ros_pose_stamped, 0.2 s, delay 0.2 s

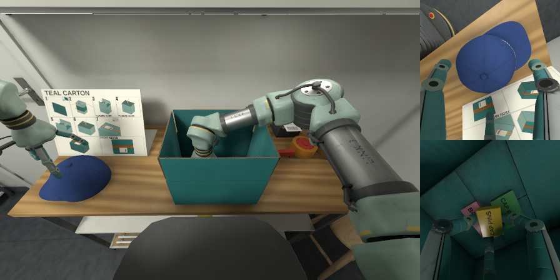R 436 23 840, 0 0 -100, -87 -49 0, 43, tips 0 -30 146, 27 15 146, -24 12 145. L 441 526 949, 0 0 -100, 0 100 0, 142, tips 0 82 147, 71 -41 147, -71 -41 147. Base. Head 0 45. Camera 107 3 1366, 71 0 -71, 0 -100 0
right_pose: {position: {x: 0.4360, y: 0.0235, z: 0.8397}, orientation: {x: -0.864, y: 0.503, z: 0.001, w: 0.001}}
right_gripper: {position: 0.0429}
right_thumb: {thumb_x: 0.0000, thumb_y: -0.0302, thumb_z: 0.1459}
right_index: {index_x: 0.0270, index_y: 0.0151, index_z: 0.1462}
right_middle: {middle_x: -0.0242, middle_y: 0.0123, middle_z: 0.1452}
left_pose: {position: {x: 0.4407, y: 0.5258, z: 0.9491}, orientation: {x: 0.000, y: -1.000, z: 0.000, w: 0.000}}
left_gripper: {position: 0.1421}
left_thumb: {thumb_x: 0.0000, thumb_y: 0.0823, thumb_z: 0.1469}
left_index: {index_x: 0.0714, index_y: -0.0413, index_z: 0.1469}
left_middle: {middle_x: -0.0713, middle_y: -0.0413, middle_z: 0.1467}
base: {forward: 0.0000, left: 0.0000, turn_left: 0.000}
head: {pan: 0.000, tilt: 0.780}

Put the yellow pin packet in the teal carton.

right_pose: {position: {x: 0.4363, y: 0.0235, z: 0.8915}, orientation: {x: -0.864, y: 0.503, z: 0.001, w: 0.001}}
right_gripper: {position: 0.0542}
right_thumb: {thumb_x: 0.0000, thumb_y: -0.0358, thumb_z: 0.1460}
right_index: {index_x: 0.0312, index_y: 0.0170, index_z: 0.1463}
right_middle: {middle_x: -0.0299, middle_y: 0.0164, middle_z: 0.1457}
left_pose: {position: {x: 0.4356, y: 0.5136, z: 0.8831}, orientation: {x: 0.001, y: -1.000, z: 0.000, w: 0.000}}
left_thumb: {thumb_x: 0.0000, thumb_y: 0.0822, thumb_z: 0.1469}
left_index: {index_x: 0.0713, index_y: -0.0412, index_z: 0.1469}
left_middle: {middle_x: -0.0715, middle_y: -0.0410, middle_z: 0.1469}
base: {forward: 0.0000, left: 0.0001, turn_left: 0.000}
head: {pan: -0.002, tilt: 0.780}
